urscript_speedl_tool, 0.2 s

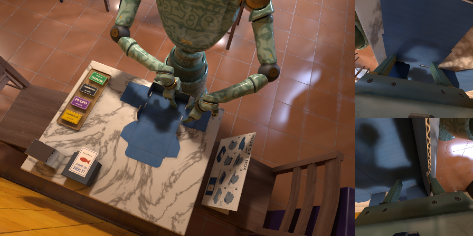R 91 1078 570, 35 92 -15, 37 1 93, 65. L 147 1090 500, -37 92 13, -34 0 -94, 90. Base. Camera 1857, 8 92 39, 100 -8 0

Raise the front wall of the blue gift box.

speedl(in_tool([0.023, -0.001, 0.056, -0.02, -0.01, 0.00]), a=5) # right
rq_move(106) # right
speedl(in_tool([-0.001, 0.005, -0.005, 0.02, 0.01, -0.01]), a=5) # left
rq_move(47) # left
set_base([0.000, 0.000, 0.00])
